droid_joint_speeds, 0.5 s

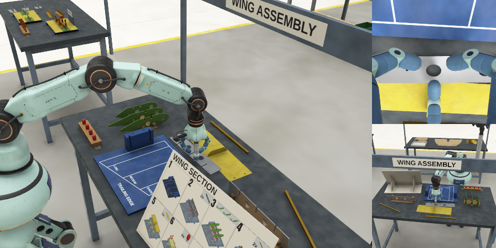R joints 21 53 56 3 63 -86, 598 -239 34, 0 0 -100, 45 89 0, 35, tips 0 -26 133, 22 13 133, -21 13 132. Torso joints 264. Base. Camera -25 -1228 939, 42 72 -54, 86 -50 1

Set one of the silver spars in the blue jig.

[0.00, 0.03, 0.00, 0.00, -0.03, -0.02, 0.76, 0.000, 0.000, 0.000, -0.002, 0.001, 0.001, 0.000, 0.000, 0.000, 0.000, 0.000, 0.000, 0.000]
